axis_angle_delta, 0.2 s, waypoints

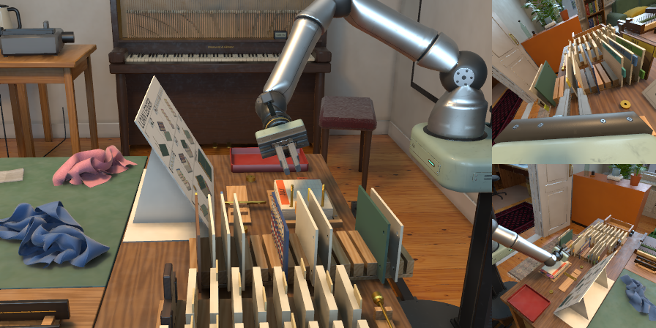R 527 308 141, -11 93 -35, 96 1 -28, 13. Base. Camera 689 1434 575, -5 -93 -35, -100 6 1

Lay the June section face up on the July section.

position: 0.1 2.6 -0.7; rotation: 0.10 -0.99 0.13 8.0
base: 0.0 0.0 0.0
